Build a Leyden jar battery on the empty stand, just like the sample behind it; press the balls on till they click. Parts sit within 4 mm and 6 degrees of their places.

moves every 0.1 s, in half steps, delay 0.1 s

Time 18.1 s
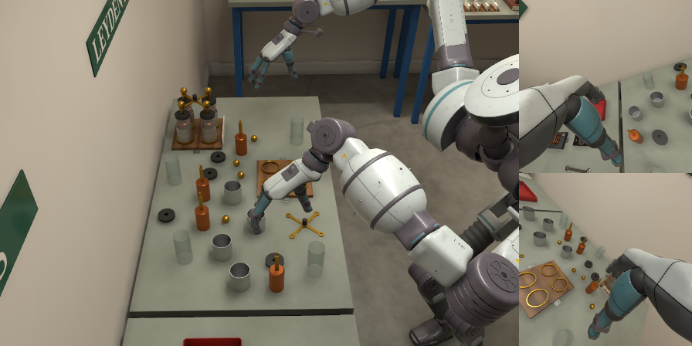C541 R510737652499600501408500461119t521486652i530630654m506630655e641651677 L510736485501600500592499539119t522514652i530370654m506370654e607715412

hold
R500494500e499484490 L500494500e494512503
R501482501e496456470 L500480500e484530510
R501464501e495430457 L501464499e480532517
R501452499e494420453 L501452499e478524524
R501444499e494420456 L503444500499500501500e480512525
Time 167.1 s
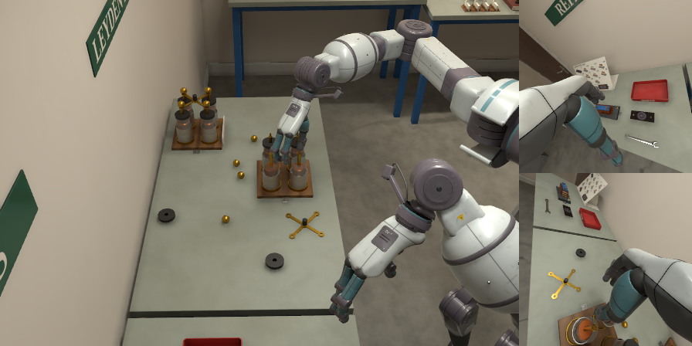C541 R521759576500600501434501425061t521518653i530598655m506599654e626711667 L547711409501600500579499561119t522514652i530370654m506370654e646723375

R478518391
R479524392
R478530393
R478534396
R478538396
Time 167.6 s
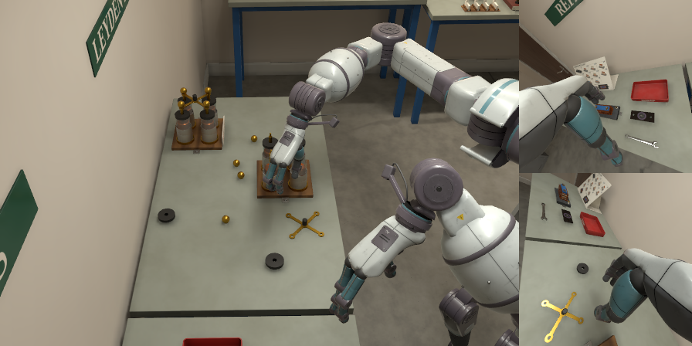C541 R515764548500600501434501425061t521518653i530598655m506599654e603710658 L547710409501600500579499561119t522514652i530370654m506370654e646723375

R478544399
R478550402499502501500
R481558405
R482566412
R482576420
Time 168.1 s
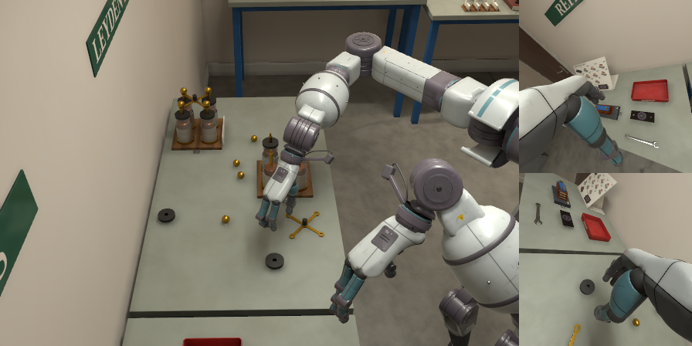C541 R510777522500600500433500426061t521518653i530598655m506599654e581711644 L547710409501600500579499561119t522514652i530370654m506370654e646723375

R486582436
R490582455
R495570474
R497552491
R499528499
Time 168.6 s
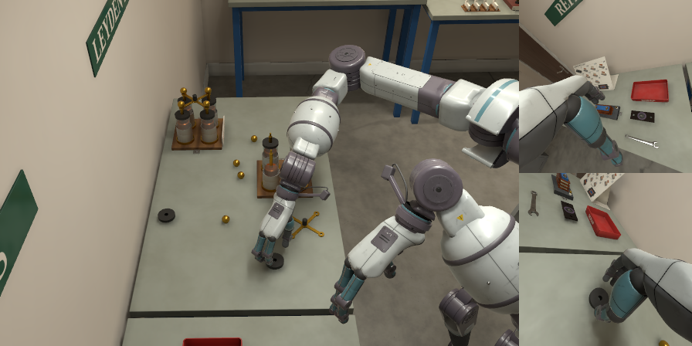C541 R507796509500600500433500426061t521518653i530598655m506599654e568716632 L547711409501600501579499561119t522514652i530370654m506370654e646723375

R500512503
hold
hold
R500502500
R497514500
R496524501
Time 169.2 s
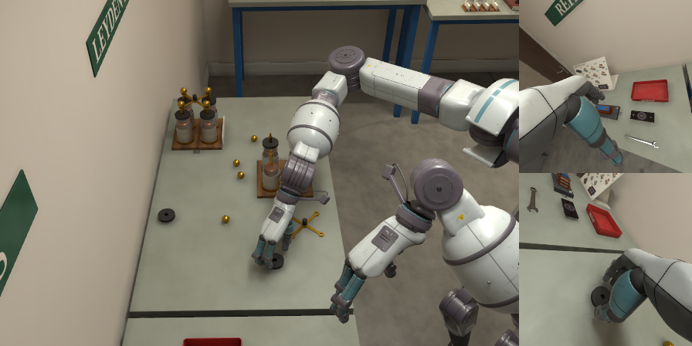C541 R507798509500600500433500426061t521518653i530598655m506599654e568717631 L547710409501600501579499561119t522514652i530370654m506370654e646723375

R496528501
R499524501e494500494
R500516500e496496496
R500506500
R500502500
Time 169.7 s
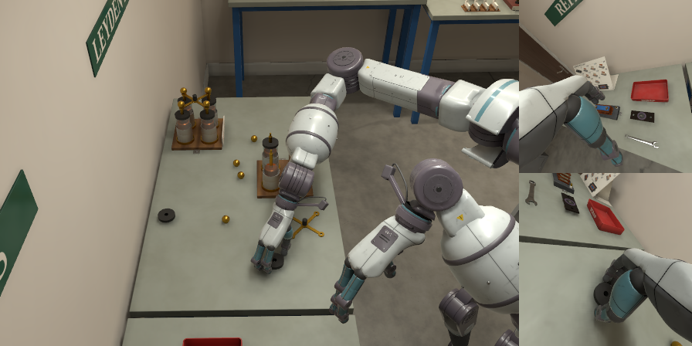C541 R506804509500600500433500426061t521518653i530598655m506599654e567718630 L547711409501600501579499561119t522514652i530370654m506370654e646723375

hold
hold
R500500500500498500500t500502500i500498500m500498500
Rt500505500i500495500m500495500
Rt500509500i500491500m500492500
Rt500505500i500495500m500495500
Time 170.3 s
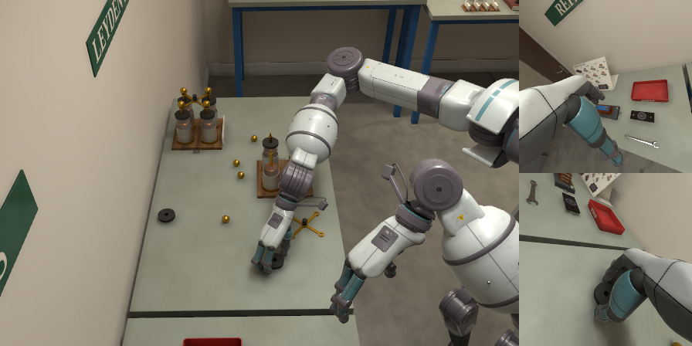C541 R506804509500600500434500425057t521519653i530597655m506597654e567718630 L547710409501600501579499561119t522514652i530370654m506370654e646723375

Rt500499500i500495500m500495500
Rt500502500i500498500m500499500
Rt500509499i500495499m500499499
Rt501516498i500493499m500498499
R500498500
R500492500t501515497i499490498m500494499
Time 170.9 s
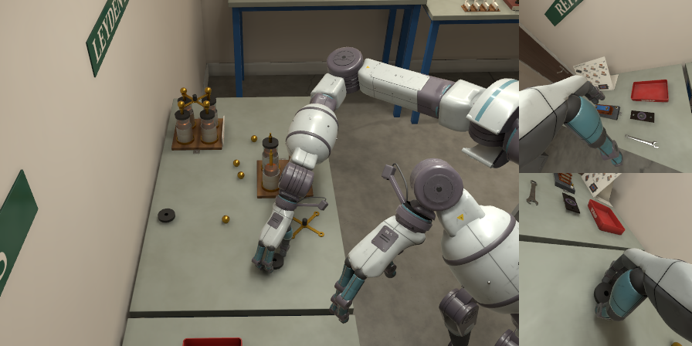C541 R506804509500600500434500425048t521523653i530591655m505592654e567718630 L547710409501600501579499561119t522514652i530370654m506370654e646723375

R500474506
R500454517
R499436542
R499426568
R500426586
